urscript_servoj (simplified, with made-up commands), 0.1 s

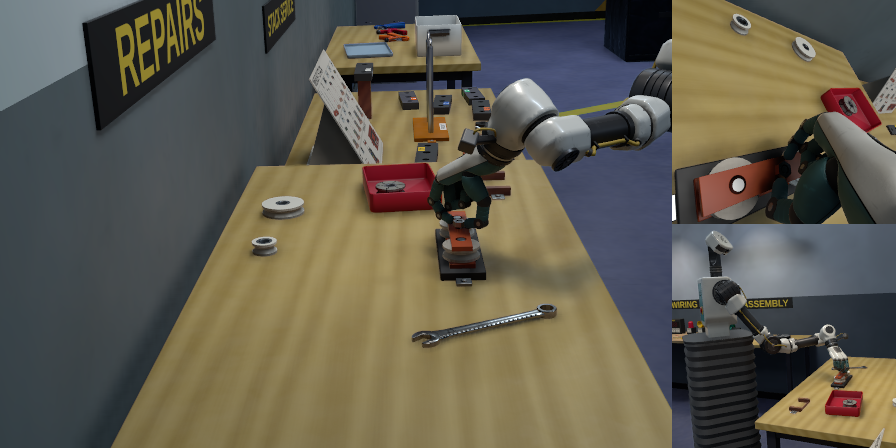R joints 30 1 64 -36 -92 85, 524 -345 48, -1 0 -100, 3 -100 0, 13, tips 17 27 107, 18 65 108, 6 44 65, -10 42 57, -22 41 52. Torso joints 441. Base. Camera 1541 541 534, -62 -71 -33, -75 66 -4
servoj([0.5300, 0.0183, 1.1243, -0.6293, -1.6137, 1.4854])
rq_move(222)
set_thumb([0.017, 0.027, 0.107])
set_index([0.018, 0.065, 0.108])
set_middle([0.006, 0.044, 0.065])
set_ring([-0.010, 0.042, 0.057])
set_little([-0.022, 0.041, 0.052])
set_torso([0.441])
set_base([0.000, 0.000, 0.0000])

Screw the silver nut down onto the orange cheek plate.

servoj([0.3869, 0.0649, 1.3622, -0.4908, -1.4122, 1.0272])
rq_move(219)
set_index([0.017, 0.067, 0.108])
set_middle([0.006, 0.044, 0.071])
set_ring([-0.010, 0.040, 0.062])
set_little([-0.021, 0.040, 0.057])
set_base([0.000, 0.000, 0.0003])
